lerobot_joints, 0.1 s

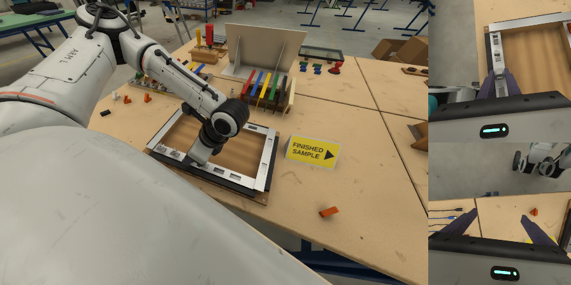R joints 106 72 -91 113 -80 101 -138, 390 -350 168, 0 0 -100, 0 100 0, 128. L joints 102 39 -114 129 92 -101 11, 301 266 56, -10 49 -86, 98 22 1, 29. Torso joints 360. Base. Head 35 52. Camera 132 43 472, 51 35 -79, 57 -82 0
{"right_j1.pos": 106.1, "right_j2.pos": 72.5, "right_j3.pos": -91.1, "right_j4.pos": 113.2, "right_j5.pos": -79.8, "right_j6.pos": 101.2, "right_j7.pos": -138.3, "right_grip.pos": 100, "left_j1.pos": 101.6, "left_j2.pos": 39.0, "left_j3.pos": -114.1, "left_j4.pos": 128.9, "left_j5.pos": 91.5, "left_j6.pos": -101.1, "left_j7.pos": 10.9, "left_grip.pos": 23, "t1.pos": 359.8, "forward.pos": 0.0, "left.pos": 0.0, "turn_left.pos": 0.0, "pan.pos": 34.9, "tilt.pos": 51.8}

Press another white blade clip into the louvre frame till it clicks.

{"right_j1.pos": 106.1, "right_j2.pos": 72.5, "right_j3.pos": -91.1, "right_j4.pos": 113.2, "right_j5.pos": -79.8, "right_j6.pos": 101.2, "right_j7.pos": -138.2, "right_grip.pos": 100, "left_j1.pos": 101.5, "left_j2.pos": 39.1, "left_j3.pos": -114.2, "left_j4.pos": 128.9, "left_j5.pos": 91.4, "left_j6.pos": -101.0, "left_j7.pos": 10.9, "left_grip.pos": 23, "t1.pos": 359.7, "forward.pos": 0.0, "left.pos": 0.0, "turn_left.pos": 0.0, "pan.pos": 34.9, "tilt.pos": 51.8}
